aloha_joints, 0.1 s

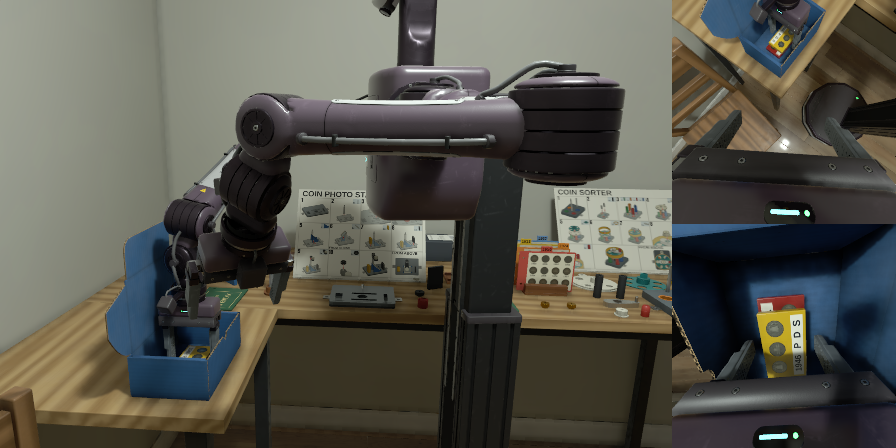R joints 83 -8 -122 59 -59 9 79, 494 52 828, 0 0 -100, 99 -13 0, 78. L joints 92 102 -93 129 -65 17 56, 363 304 1045, 21 -45 -87, -90 -43 0, 110. Torso joints 799. Base. Camera 257 959 1304, -5 -97 -22, -100 5 1
[1.608, 1.788, -1.620, 2.258, -1.139, 0.299, 0.972, 1.00, 1.445, -0.141, -2.128, 1.025, -1.037, 0.160, 1.374, 0.71, 0.799, 0.000, 0.000, 0.000]

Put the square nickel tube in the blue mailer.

[1.608, 1.789, -1.620, 2.258, -1.139, 0.299, 0.972, 1.00, 1.462, -0.131, -2.115, 1.048, -1.050, 0.159, 1.380, 0.71, 0.799, 0.000, 0.000, 0.000]
